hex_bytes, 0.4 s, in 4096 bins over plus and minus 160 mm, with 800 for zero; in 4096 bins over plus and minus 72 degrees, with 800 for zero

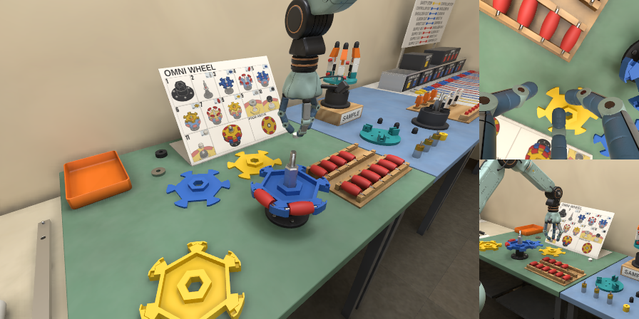R 150 246 567, 3 100 3, -81 4 -58, 32, tips 0 -38 146, 14 8 147, -15 8 148. Base. Camera 376, -1 51 86, 100 2 0

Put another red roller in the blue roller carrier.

A1933382371B808806C5F800800800800800800800800800800800800
